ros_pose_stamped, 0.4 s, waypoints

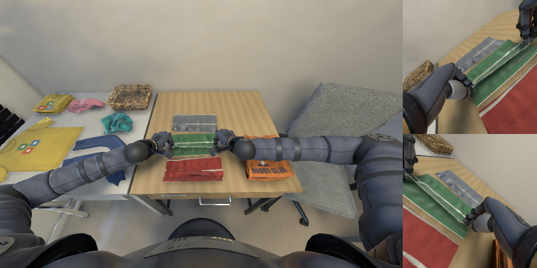R 496 -75 848, 17 15 -97, 95 23 21, 0, tips 14 45 124, 23 48 125, 4 51 126, -12 47 122, -28 49 109. L 486 142 845, 17 -18 -97, -96 20 -20, 0, tips 14 -42 125, 17 -52 126, 3 -48 125, -13 -47 122, -27 -49 110. Base. Head 0 52. Camera 125 0 1406, 61 0 -79, 0 -100 0
right_pose: {position: {x: 0.4962, y: -0.0749, z: 0.8483}, orientation: {x: 0.608, y: 0.785, z: 0.115, w: 0.022}}
right_gripper: {position: 0.0000}
right_thumb: {thumb_x: 0.0137, thumb_y: 0.0450, thumb_z: 0.1243}
right_index: {index_x: 0.0233, index_y: 0.0484, index_z: 0.1251}
right_middle: {middle_x: 0.0045, middle_y: 0.0512, middle_z: 0.1260}
right_ring: {ring_x: -0.0125, ring_y: 0.0468, ring_z: 0.1217}
right_little: {little_x: -0.0278, little_y: 0.0494, little_z: 0.1093}
left_pose: {position: {x: 0.4859, y: 0.1418, z: 0.8445}, orientation: {x: -0.620, y: 0.775, z: -0.124, w: 0.010}}
left_gripper: {position: 0.0000}
left_thumb: {thumb_x: 0.0137, thumb_y: -0.0425, thumb_z: 0.1246}
left_index: {index_x: 0.0172, index_y: -0.0519, index_z: 0.1258}
left_middle: {middle_x: 0.0033, middle_y: -0.0480, middle_z: 0.1245}
left_ring: {ring_x: -0.0126, ring_y: -0.0473, ring_z: 0.1221}
left_little: {little_x: -0.0271, little_y: -0.0490, little_z: 0.1096}
base: {forward: 0.0000, left: 0.0000, turn_left: 0.000}
head: {pan: 0.001, tilt: 0.909}

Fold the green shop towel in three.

right_pose: {position: {x: 0.4863, y: -0.0749, z: 0.8385}, orientation: {x: 0.608, y: 0.785, z: 0.114, w: 0.019}}
right_thumb: {thumb_x: 0.0176, thumb_y: 0.0645, thumb_z: 0.1162}
right_index: {index_x: 0.0202, index_y: 0.0382, index_z: 0.1208}
right_middle: {middle_x: 0.0048, middle_y: 0.0454, middle_z: 0.1229}
right_ring: {ring_x: -0.0125, ring_y: 0.0473, ring_z: 0.1217}
left_pose: {position: {x: 0.4776, y: 0.1418, z: 0.8340}, orientation: {x: -0.620, y: 0.775, z: -0.124, w: 0.009}}
left_thumb: {thumb_x: 0.0177, thumb_y: -0.0645, thumb_z: 0.1152}
left_index: {index_x: 0.0192, index_y: -0.0369, index_z: 0.1200}
left_middle: {middle_x: 0.0046, middle_y: -0.0438, middle_z: 0.1221}
left_little: {little_x: -0.0270, little_y: -0.0490, little_z: 0.1096}
base: {forward: 0.0004, left: 0.0000, turn_left: -0.001}
head: {pan: -0.001, tilt: 0.908}
